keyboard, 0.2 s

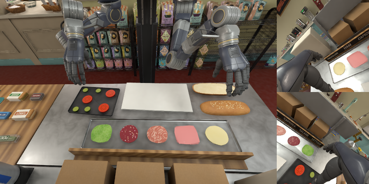R -243 344 435, 0 100 0, -5 0 -100, 96, tips 15 -12 123, 21 106 124, 4 106 125, -13 107 122, -28 104 102. L 307 364 359, 10 99 -12, -5 12 99, 96, tips 15 12 123, 21 -106 124, 4 -106 125, -13 -107 122, -28 -104 102. Base. Camera 617, -4 74 67, 100 5 0

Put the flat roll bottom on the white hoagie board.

L> d23 f12 w9 l1
